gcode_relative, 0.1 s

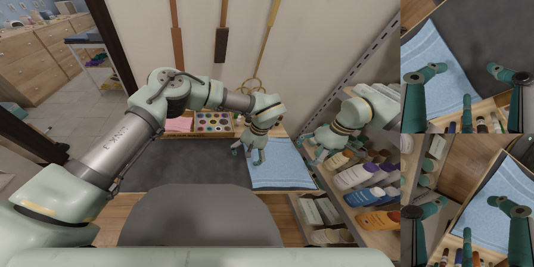R 409 -472 59, 0 0 -100, -1 100 0, 83, tips 0 -49 147, 43 25 146, -43 25 147. L 411 -199 58, 0 0 -100, -1 100 0, 83, tips 0 49 146, 43 -25 146, -43 -25 147. Base. Head 0 49. Camera 103 -4 540, 66 0 -75, 0 -100 0

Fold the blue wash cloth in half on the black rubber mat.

T1 G91 G1 X-1.0 Y0.0 Z-2.0 A0.0 B0.0 C0.0 S83.4
T2 G91 G1 X0.0 Y0.0 Z-2.0 A0.0 B0.0 C0.0 S83.5
